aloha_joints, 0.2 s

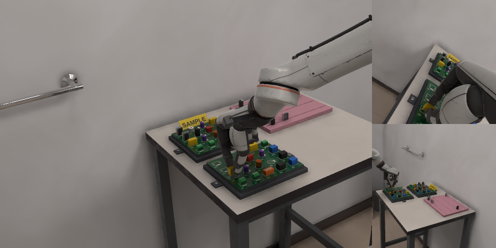R joints -35 -10 132 -54 37 60, 489 224 57, 5 1 -100, 100 -2 5, 0, tips 21 53 176, 23 81 178, 9 63 89, -14 60 79, -31 60 72. Torso joints 348. Base. Camera -331 739 654, 81 -39 -44, -47 -88 -8
[-0.619, -0.174, 2.297, -0.941, 0.652, 1.044, 0.00, 0.021, 0.053, 0.176, 0.023, 0.081, 0.178, 0.009, 0.063, 0.089, -0.014, 0.060, 0.079, -0.031, 0.060, 0.072, 0.348, 0.000, 0.000, 0.000]

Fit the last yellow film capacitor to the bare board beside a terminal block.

[-0.621, -0.166, 2.295, -0.951, 0.653, 1.060, 0.00, 0.023, 0.070, 0.171, 0.025, 0.064, 0.172, 0.009, 0.063, 0.089, -0.014, 0.060, 0.079, -0.031, 0.060, 0.072, 0.348, 0.000, 0.000, 0.000]
